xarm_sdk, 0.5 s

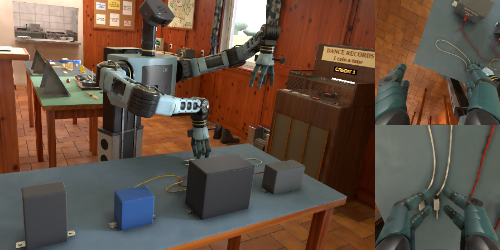R 374 22 53, 9 12 -99, 82 -58 0, 22, tips 19 -19 132, 19 19 131, -19 19 131, -19 -19 131. L 487 279 359, 0 0 -100, 0 -100 0, 112, tips 19 66 131, 19 -66 131, -19 -66 131, -19 66 131. Base. Camera 1073 -1051 571, -56 77 -29, 79 61 9
right.set_servo_cartesian([374.4, 21.9, 52.5, 179.9, -8.4, 54.7])
right.set_gripper_position(164)
right.move_thumb(18.6, -19.1, 131.5)
right.move_index(18.6, 18.7, 131.5)
right.move_middle(-18.6, 19.2, 131.3)
right.move_ring(-18.6, -19.0, 131.4)
left.set_servo_cartesian([486.7, 278.7, 358.7, 179.9, 0.1, 0.0])
left.set_gripper_position(850)
left.move_thumb(18.6, 66.1, 131.0)
left.move_index(18.6, -66.1, 131.0)
left.move_middle(-18.6, -66.1, 131.0)
left.move_ring(-18.6, 66.1, 131.0)
base.move(0.0, 0.0, 0.0)

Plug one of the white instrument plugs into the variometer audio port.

right.set_servo_cartesian([372.7, 22.9, 20.0, 179.9, -8.3, 55.2])
right.set_gripper_position(165)
right.move_index(18.6, 18.8, 131.4)
right.move_middle(-18.6, 19.1, 131.3)
right.move_ring(-18.6, -19.5, 131.6)
left.set_servo_cartesian([486.8, 278.6, 358.7, 180.0, 0.1, 0.0])
base.move(-0.1, 0.0, 0.0)
